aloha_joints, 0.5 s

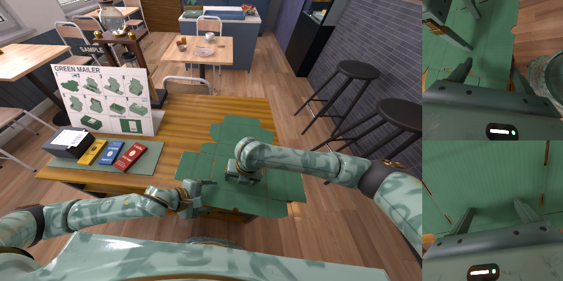R joints 64 29 -86 115 91 -110 125, 368 -82 815, 4 0 -100, -9 -100 0, 90. L joints 24 44 -71 130 29 -52 -12, 299 23 812, 33 -68 -66, -86 8 -51, 85. Torso joints 317. Base. Head 6 53. Camera 148 8 1345, 60 6 -80, 10 -100 0
[0.413, 0.770, -1.240, 2.276, 0.509, -0.901, -0.211, 0.77, 1.109, 0.503, -1.504, 2.002, 1.580, -1.924, 2.187, 0.82, 0.317, 0.000, 0.000, 0.000, 0.099, 0.920]

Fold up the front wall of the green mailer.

[0.476, 0.772, -1.217, 2.351, 0.610, -1.014, -0.160, 0.77, 1.098, 0.504, -1.507, 1.995, 1.566, -1.916, 2.178, 0.82, 0.317, 0.000, 0.000, 0.000, 0.099, 0.919]
